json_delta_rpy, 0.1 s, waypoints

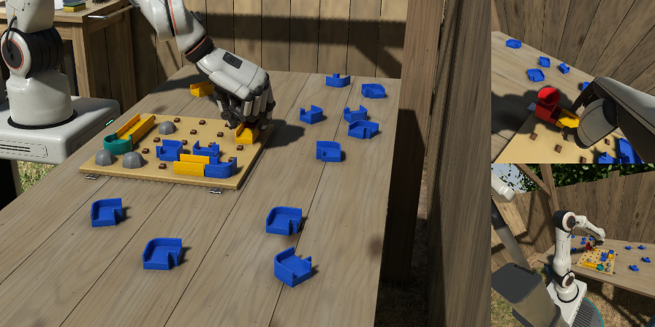R 611 -38 51, 0 24 -97, 100 3 1, 26, tips 21 34 176, 21 99 178, 9 64 89, -14 60 81, -31 59 73. Base. Camera 971 -1283 545, -26 87 -42, 96 28 -1

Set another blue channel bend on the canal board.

{"arm": {"position": {"x": 24.2, "y": -0.4, "z": 20.7}, "grip": 0.22, "thumb": {"thumb_x": 0.1, "thumb_y": -3.2, "thumb_z": 0.0}, "index": {"index_x": 0.0, "index_y": 2.8, "index_z": 0.0}, "middle": {"middle_x": 0.0, "middle_y": -0.6, "middle_z": 7.2}, "ring": {"ring_x": 0.0, "ring_y": -2.0, "ring_z": 9.0}, "little": {"little_x": 1.0, "little_y": -3.0, "little_z": 7.0}}, "base": {"forward": 0.3, "left": 0.7, "turn_left": 0.0}}
